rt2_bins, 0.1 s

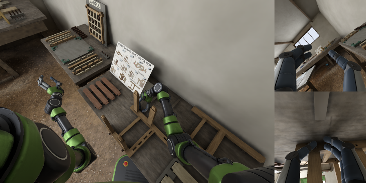R 504 30 824, -44 22 -87, -52 -85 4, 18, tips 0 -18 145, 12 17 146, -12 17 146. L 529 684 1044, 62 73 30, 65 -26 -71, 45, tips 0 32 146, 12 -30 146, -12 -31 146. Base. Head 8 55. Camera 105 12 1630, 57 8 -82, 14 -99 0

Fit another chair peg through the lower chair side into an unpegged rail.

0 127 129 128 128 128 128 219 128 128 128 128 128 128 128 128 128 128 128 128 128 128 128 164 128 128 128 128 128 128 128 128 128 128 128 128 128 128
